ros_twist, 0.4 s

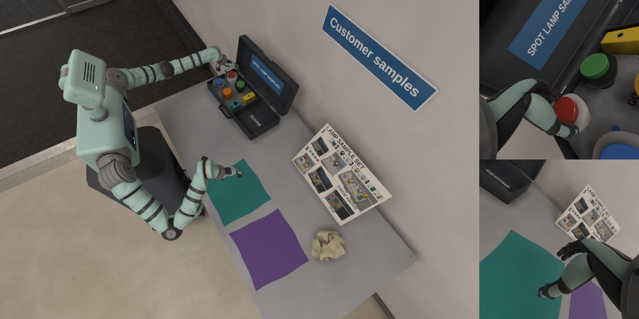R 466 -270 162, 0 -1 -100, 100 0 0, 66, tips 13 0 105, 18 78 106, 3 78 105. L 654 444 92, 0 1 -100, -100 -6 0, 61, tips 13 -3 104, 18 -76 105, 4 -76 105. Base. Camera 413 -684 1207, 10 42 -90, 96 -27 -2

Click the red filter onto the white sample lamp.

right_twist: {linear: {x: 0.000, y: 0.000, z: 0.000}, angular: {x: 0.00, y: 0.00, z: 0.00}}
right_gripper: {position: 0.066}
right_thumb: {thumb_x: 0.000, thumb_y: 0.000, thumb_z: 0.000}
right_index: {index_x: 0.000, index_y: 0.000, index_z: 0.000}
right_middle: {middle_x: 0.000, middle_y: 0.000, middle_z: 0.000}
left_twist: {linear: {x: -0.006, y: 0.002, z: 0.051}, angular: {x: -0.02, y: 0.00, z: 0.00}}
left_gripper: {position: 0.061}
left_thumb: {thumb_x: 0.000, thumb_y: 0.000, thumb_z: 0.000}
left_index: {index_x: 0.000, index_y: 0.000, index_z: 0.000}
left_middle: {middle_x: 0.000, middle_y: 0.000, middle_z: 0.000}
cmd_vel: {linear: {x: 0.000, y: 0.000}, angular: {z: 0.000}}
